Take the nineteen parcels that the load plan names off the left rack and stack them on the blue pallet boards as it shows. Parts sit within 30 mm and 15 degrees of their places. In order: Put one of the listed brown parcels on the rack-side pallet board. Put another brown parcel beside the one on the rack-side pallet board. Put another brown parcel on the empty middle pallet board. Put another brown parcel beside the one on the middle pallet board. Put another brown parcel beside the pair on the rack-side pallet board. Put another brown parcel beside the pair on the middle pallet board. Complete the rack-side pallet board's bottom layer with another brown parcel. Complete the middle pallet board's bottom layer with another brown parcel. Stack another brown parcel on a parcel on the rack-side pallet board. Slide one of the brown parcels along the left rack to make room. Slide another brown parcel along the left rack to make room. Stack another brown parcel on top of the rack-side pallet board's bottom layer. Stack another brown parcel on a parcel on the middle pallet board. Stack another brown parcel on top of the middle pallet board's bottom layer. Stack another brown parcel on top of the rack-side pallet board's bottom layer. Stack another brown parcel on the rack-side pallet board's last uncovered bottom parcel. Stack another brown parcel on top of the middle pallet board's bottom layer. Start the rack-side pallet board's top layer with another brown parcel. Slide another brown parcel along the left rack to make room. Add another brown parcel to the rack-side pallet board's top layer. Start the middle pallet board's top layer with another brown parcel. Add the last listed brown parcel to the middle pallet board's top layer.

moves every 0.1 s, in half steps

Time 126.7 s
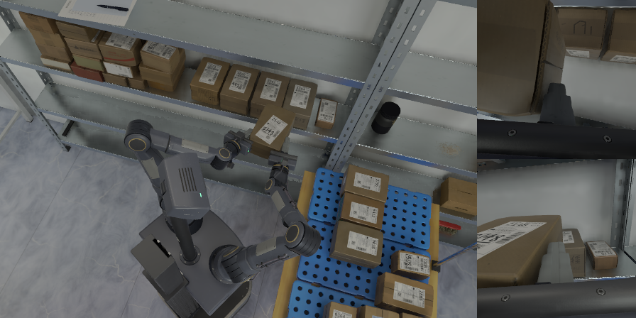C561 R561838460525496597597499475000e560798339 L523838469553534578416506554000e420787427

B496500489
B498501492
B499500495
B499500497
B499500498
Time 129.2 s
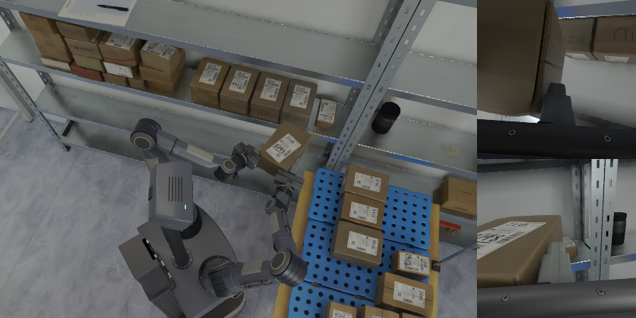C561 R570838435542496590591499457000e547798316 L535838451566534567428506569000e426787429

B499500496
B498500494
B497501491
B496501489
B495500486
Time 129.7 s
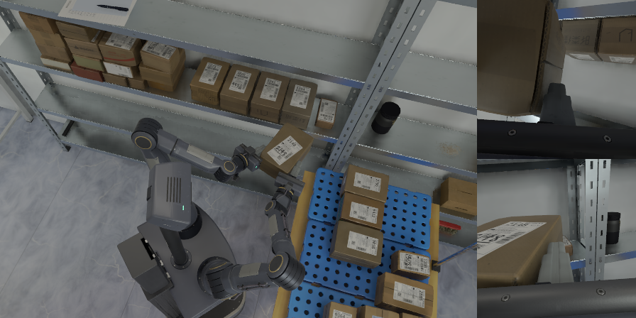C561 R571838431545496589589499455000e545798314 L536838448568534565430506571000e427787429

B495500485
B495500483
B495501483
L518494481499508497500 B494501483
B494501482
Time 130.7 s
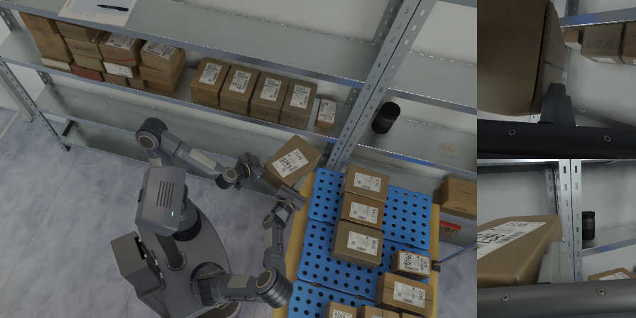C561 R575838415555496583583499445000e535798301 L542838436575534557438506578000e431787430

B497501491
B498501494
hold
B500500499
B499500498
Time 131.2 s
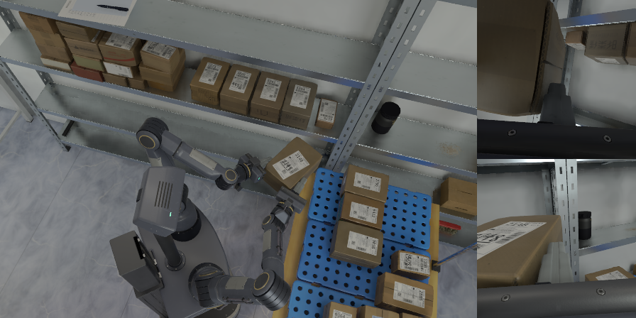C561 R575838413556496583583500444000e533798300 L542838434576534556439506579000e432787430

B498500495
B497500491
B497500489
B496500487
B495500486
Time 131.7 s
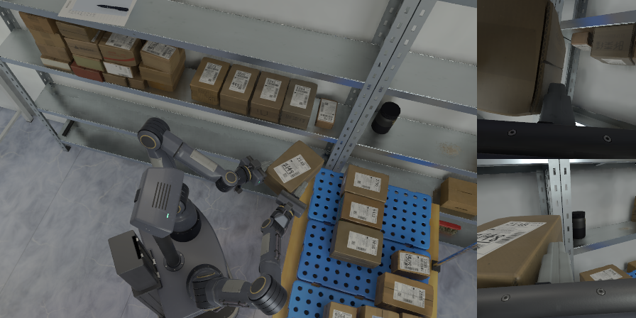C561 R576838408559496581581500441000e530798296 L544838430578534553442506581000e433787430

B495500484
B494501483
B494501482
B494501482
B495500482
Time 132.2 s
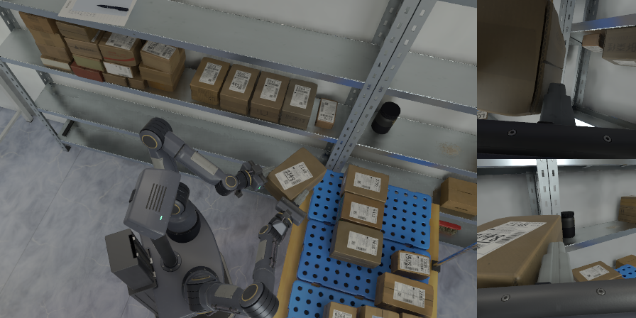C561 R576838399564496577577499436000e524798291 L545838423581534548447506585000e435787430

B495500484
B495500485
B495501487
B496501489
B497500491
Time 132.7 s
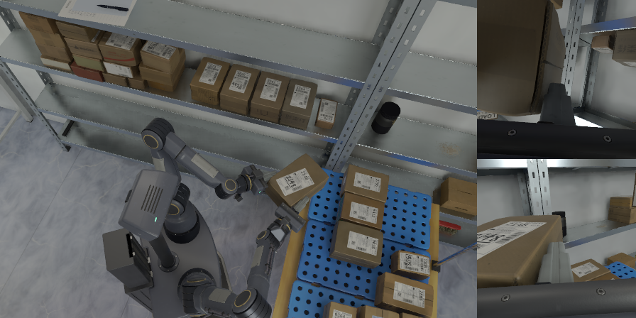C561 R576838393567496574574499433000e518798286 L546838418583534544451506587000e436787430

B498500493
B499500496
B499500498
B498500495
B497500492
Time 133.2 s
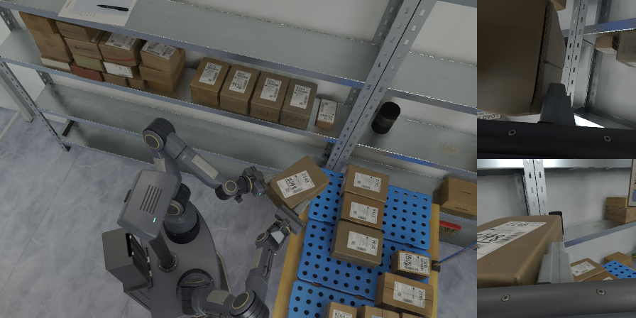C561 R576838390569496573573500431000e516798285 L547838416584534543453506588000e437787430

B498500491
hold
hold
hold
hold
hold
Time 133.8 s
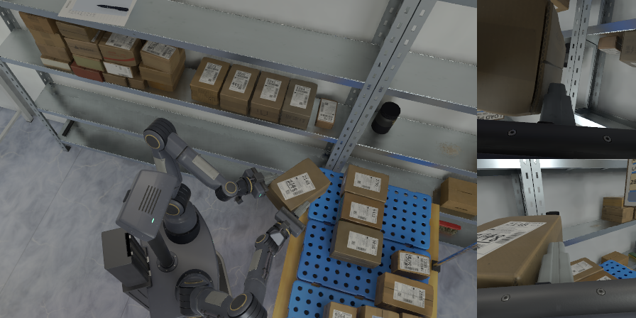C561 R576838388570496571571500430000e515798284 L548838414584534541454506589000e438787430

R478504507501496498500 L521506469499514497500
R491518489501502498500 L537522460499520497500
R505538467499510497500 L556540446499528497500
R513550456499516497500 L570550437499532497500
R517556451501520498500 L575554430499534497500
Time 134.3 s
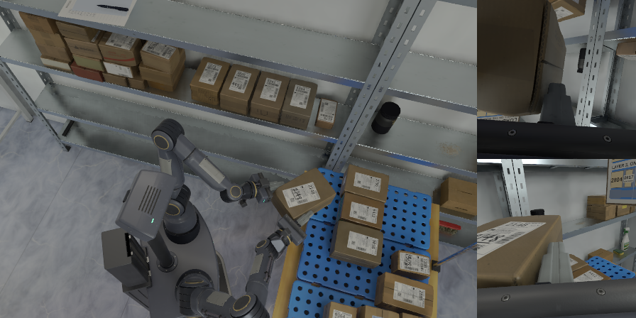C561 R581845379578496563563499422000e517800283 L556846408589534531465506594000e448786428

R519558448501520498500 L577556427498536499500
R519556450499520497500 L575556423498538499500
R518554452499520497500 L574556424498536499500
R518556452501520498500 L573558422498536499500
R520556453501520498500 L571556420498536499500
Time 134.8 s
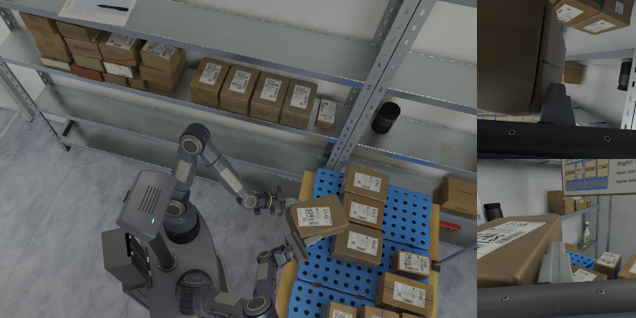C561 R590860362590496544544499410000e527808283 L572860397593534510487506599000e471790427

R522556454501520498500e544540511 L571558418498536499500
R522554457499520497500e541542511 L571556418498536499500
R522554457499520497500e542548509 L569556417498536499500
R522556457501520498500e542552507 L566558414498536499500
R524556458501520498500e540554508 L567558413497536498500
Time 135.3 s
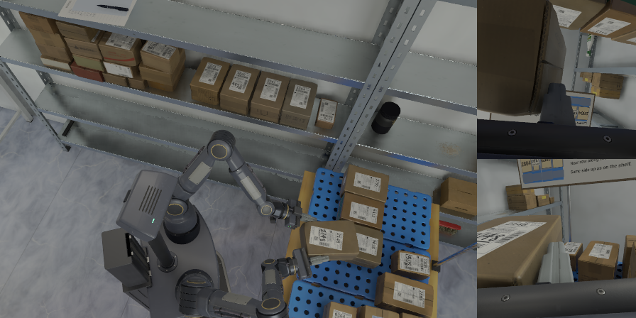C561 R600877343598496518518499402000e537819283 L592877381593534484515506599000e494804429

R525556459501520498500e538556509 L565556412497536498500
R525554459501520498500 L564556410498536499500
R524556461501520498500 L559556410498534499500
R521558473499516497500 L547560421498530499500
R516560487499510497500 L535562434498524499500
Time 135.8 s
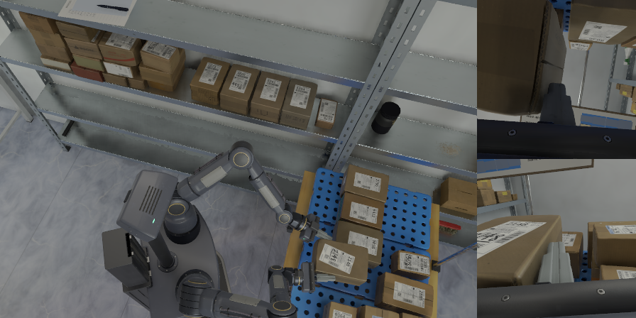C561 R608893328600496495495499400000e545833284 L609893367586534463537506593000e512825431

R508566506501502498500 L517568451497518501500
R502570518 L502572465
R497572525 L494574474
R499572526e522568527 L494574474
R499572526e519568532 L495574475
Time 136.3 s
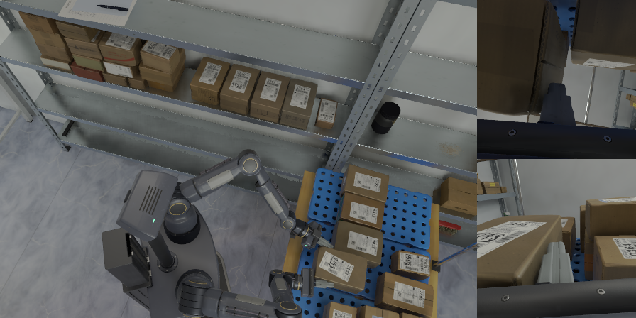C561 R610912325599496491491499400000e551850287 L613912364584534458542506590000e520844433

R501566530 L496570478
R505556535 L500560483
R510542538 L505544486
R507528536 L501532484e503554507
R500520532 L496524478
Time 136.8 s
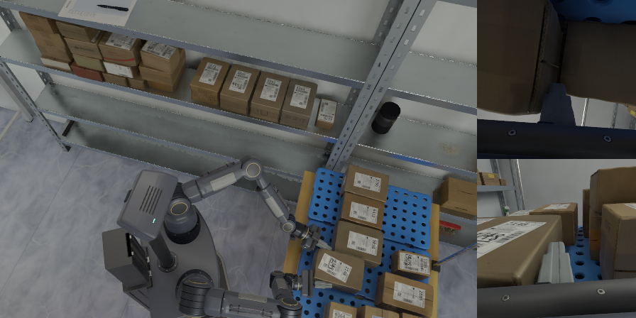C561 R613927328599496491491499400000e553863291 L616927367584534458542506590000e522859435

R499512526 L491514474
R497506525 L490508472
hold
L490500472497506501500
hold
hold
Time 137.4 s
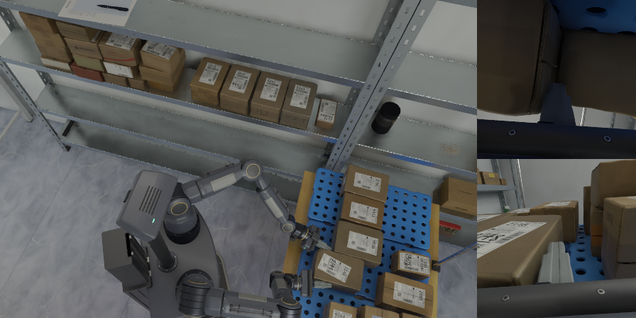C561 R613929328599495491491499400000e554866292 L616929367585534459542506591000e522862436

R495500514 L492500483
R495500504 L495498494
R493498493 L498498503
R489498488 L497498515
R471498492 L483498518
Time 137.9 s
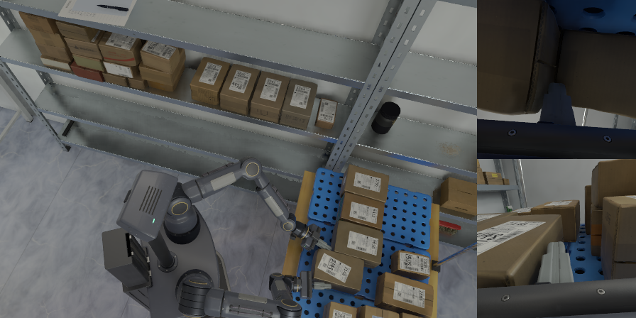C561 R612929327600495493493499400000e553865290 L616929369583534456544507590000e520864438

R452498503 L467496516
R440498513 L459496513
R440496513e504510515 L458498512
R439498514e504508519 L458498512
R439498514e502516518 L458498512
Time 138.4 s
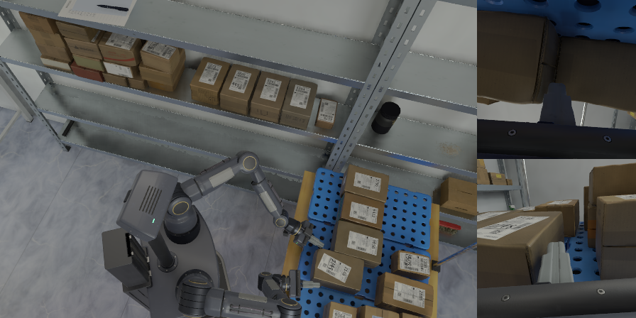C561 R600929329600495494494499400000e554866292 L608929372583533456544507589000e517861444

R441498515 L458498512
R447498514 L460498509
R466500521 L470500494
R492498529 L484498477
R506498533 L488500468
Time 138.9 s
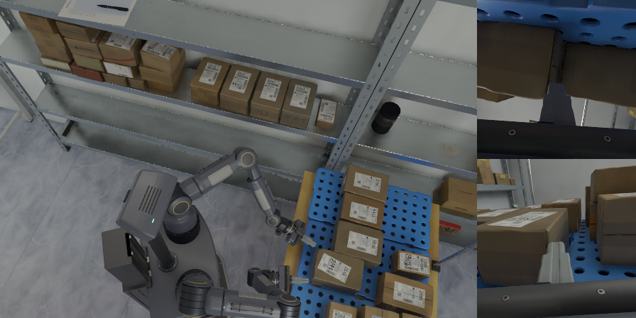C561 R588929333600495494494499400000e554870296 L599929373583533456544507589000e516858446

R511498530 L495498468
R524498514 L513498475
R538498497 L534496482
R545498487 L545498487
R546498486 L546498486
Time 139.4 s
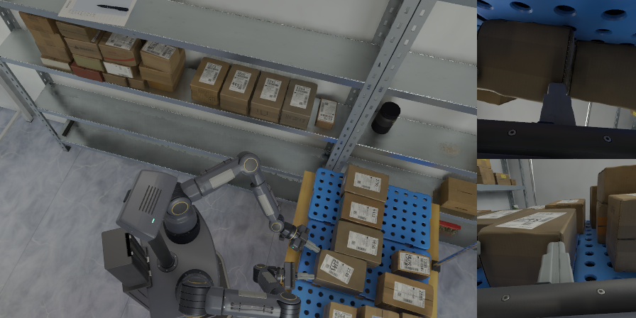C561 R595929337600495494494499400000e554870297 L603929367583533456544507589000e519859440

R549498485e499488494 L548498487
R548498487 L548498487
R547498488 L548500487
R542498488 L542498488
R522498493 L520498492
